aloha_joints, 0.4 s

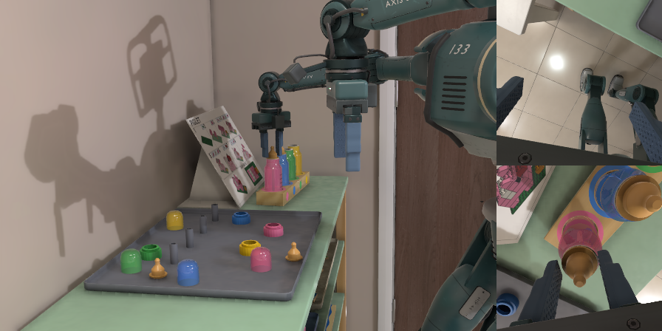R joints 89 72 -97 58 -86 83 -136, 447 -611 155, 0 0 -100, -85 -53 0, 38. L joints -31 123 39 121 116 -79 48, 367 273 294, 0 0 -100, 0 -100 0, 110. Torso joints 387. Base. Camera 522 1250 468, 0 -98 -19, -100 1 -3
[-0.533, 2.150, 0.687, 2.114, 2.031, -1.381, 0.839, 1.00, 1.557, 1.262, -1.699, 1.016, -1.498, 1.449, -2.381, 0.35, 0.387, 0.000, 0.000, 0.000]

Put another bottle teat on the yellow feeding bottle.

[-0.532, 2.148, 0.686, 2.115, 2.031, -1.381, 0.839, 1.00, 1.586, 1.272, -1.688, 1.032, -1.514, 1.482, -2.377, 0.41, 0.387, 0.000, 0.000, 0.000]
